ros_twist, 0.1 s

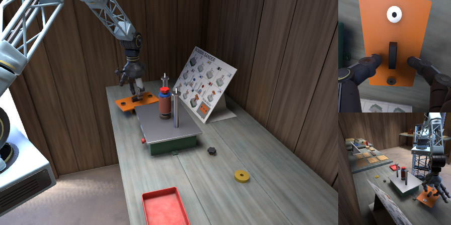R 765 276 98, 0 0 -100, 25 97 0, 49, tips 0 -37 177, 30 125 157, 0 35 178, -30 124 157. Camera 56 -635 663, 62 59 -52, 68 -73 -1

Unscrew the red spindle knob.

twist: {linear: {x: -0.010, y: -0.041, z: 0.209}, angular: {x: -0.01, y: 0.00, z: 0.16}}
gripper: {position: 0.058}
thumb: {thumb_x: 0.000, thumb_y: 0.000, thumb_z: 0.000}
index: {index_x: 0.000, index_y: 0.000, index_z: 0.000}
middle: {middle_x: 0.000, middle_y: 0.000, middle_z: 0.000}
ring: {ring_x: 0.000, ring_y: 0.000, ring_z: 0.000}
